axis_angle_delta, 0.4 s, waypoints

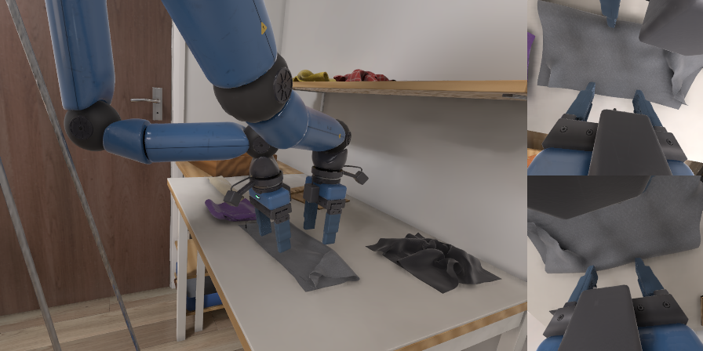R 553 74 41, 0 0 -100, 1 100 0, 70. L 440 84 36, 24 3 -97, 7 -100 -1, 70. Base. Camera 134 -460 336, 43 87 -25, 90 -42 8

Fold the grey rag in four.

right position: -0.1 1.3 -2.0; rotation: 0.09 0.02 1.00 4.3
left position: 0.5 -0.3 -1.5; rotation: -0.41 0.91 -0.03 0.9
base: 0.0 0.0 0.0
